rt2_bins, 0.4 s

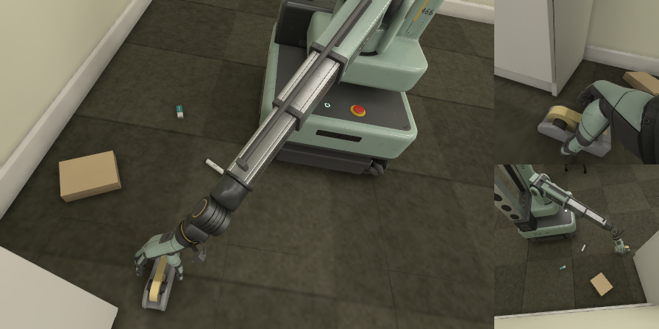R 720 -439 60, 43 0 -91, 0 -100 0, 85, tips 15 -3 124, 21 97 125, 4 97 125, -12 98 122. Camera 874 -290 822, -58 3 -82, -12 99 12

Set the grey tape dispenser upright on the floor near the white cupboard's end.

0 131 128 116 128 128 128 27 128 128 128 128 128 128 128 128 128 128 128 128
